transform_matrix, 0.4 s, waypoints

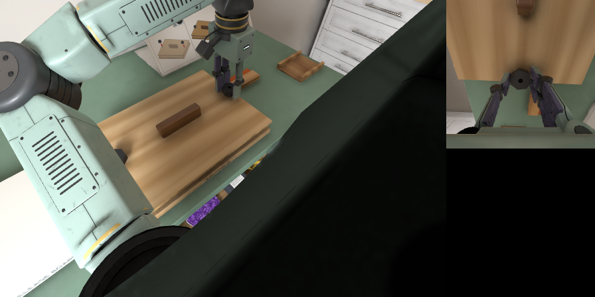R 518 -338 75, 0 0 -100, 100 5 0, 37. Base. Head -41 56. Camera 210 -47 419, 42 -37 -83, -66 -75 0
matrix: -0.049 0.999 -0.004 0.518 0.999 0.049 0.004 -0.338 0.004 -0.004 -1.000 0.075; gripper: 0.037
base: 0.000 0.000 0.000
head: -0.717 0.973

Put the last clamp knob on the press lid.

matrix: -0.341 0.940 -0.005 0.518 0.940 0.341 0.002 -0.338 0.004 -0.004 -1.000 0.076; gripper: 0.051
